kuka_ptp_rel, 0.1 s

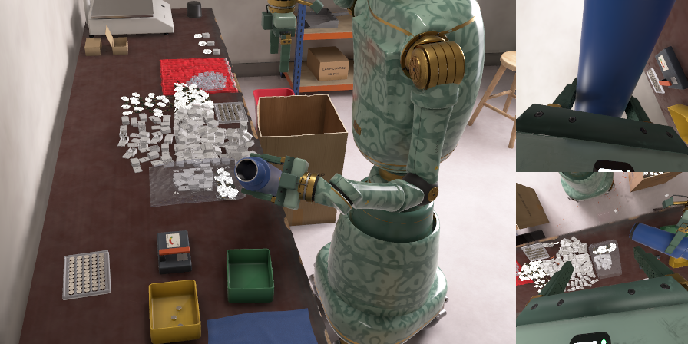R joints 132 4 -95 90 -93 107 -130, 408 52 385, 0 0 -100, 0 100 0, 110. L joints 5 4 27 117 99 -66 6, 514 290 204, 87 -49 1, 31 55 -78, 72. Torso joints 269. Camera 715 1370 931, -16 -82 -55, -98 18 3

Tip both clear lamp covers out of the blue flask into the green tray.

L: PTP_REL {A1 -0.85, A2 -0.35, A3 0.42, A4 -0.83, A5 0.42, A6 1.48, A7 5.31}
L: GRIP(61.5)
